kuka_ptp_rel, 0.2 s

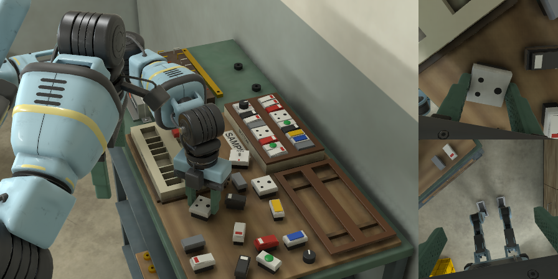R joints 144 18 -71 89 -64 115 -99, 428 -62 359, 0 0 -100, 0 -100 0, 110. L joints 114 38 -89 95 -93 89 123, 540 194 41, 0 -1 -100, 92 -39 0, 44. Torso joints 386. Base. Camera 628 -751 934, -6 79 -60, 100 6 -2

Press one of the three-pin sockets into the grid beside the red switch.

L: GRIP(33.7)
